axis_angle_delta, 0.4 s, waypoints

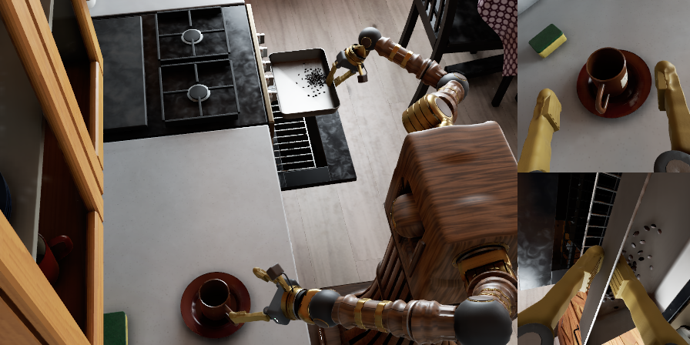R 166 -674 799, 49 1 -87, 87 0 49, 3. L 559 160 1077, 69 -47 -55, -56 -83 0, 100. Camera 616 691 2330, -8 -56 -83, -99 14 0

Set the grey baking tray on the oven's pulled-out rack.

right position: 9.1 -0.5 -12.5; rotation: -0.68 -0.71 -0.17 0.6; gripper: 0.0
left position: 0.0 0.0 0.0; rotation: 0.42 -0.71 0.56 0.1
